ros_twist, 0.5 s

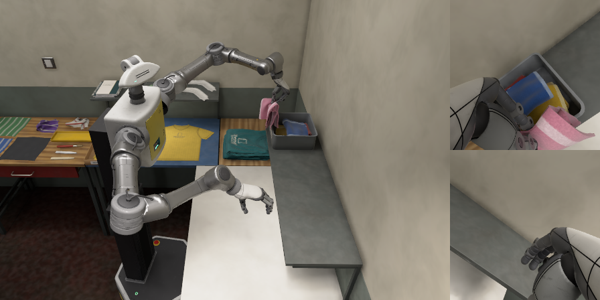R 620 -308 483, 20 4 -98, 97 16 20, 69, tips 12 8 134, 25 94 135, 7 94 135, -11 94 131. L 654 407 560, -37 -5 -93, -92 -15 37, 0, tips 16 -37 135, 26 -53 135, 3 -51 135, -11 -49 130. Base. Camera 649 -1256 1485, -13 79 -61, 99 16 0

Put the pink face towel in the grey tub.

right_twist: {linear: {x: 0.001, y: 0.000, z: 0.000}, angular: {x: 0.00, y: 0.00, z: 0.00}}
right_gripper: {position: 0.070}
right_thumb: {thumb_x: 0.000, thumb_y: 0.000, thumb_z: 0.000}
right_index: {index_x: 0.000, index_y: 0.000, index_z: 0.000}
right_middle: {middle_x: 0.000, middle_y: 0.000, middle_z: 0.000}
right_ring: {ring_x: 0.000, ring_y: 0.000, ring_z: 0.000}
left_twist: {linear: {x: -0.076, y: -0.013, z: -0.062}, angular: {x: -0.01, y: -0.01, z: 0.00}}
left_gripper: {position: 0.000}
left_thumb: {thumb_x: 0.000, thumb_y: 0.000, thumb_z: 0.000}
left_index: {index_x: 0.000, index_y: 0.000, index_z: 0.000}
left_middle: {middle_x: 0.000, middle_y: 0.000, middle_z: 0.000}
left_ring: {ring_x: 0.000, ring_y: 0.000, ring_z: 0.000}
cmd_vel: {linear: {x: 0.000, y: 0.000}, angular: {z: 0.000}}
